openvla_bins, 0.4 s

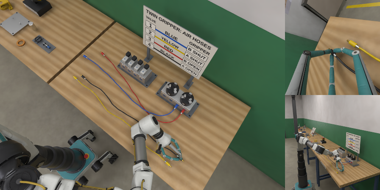R 207 351 1022, 59 71 38, -47 -7 88, 10, tips 0 -10 197, 11 4 198, -12 4 198. Camera 1998, 1 -38 -92

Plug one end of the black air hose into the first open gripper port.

128 128 128 128 128 128 0 128 127 129 128 128 128 128 128 128
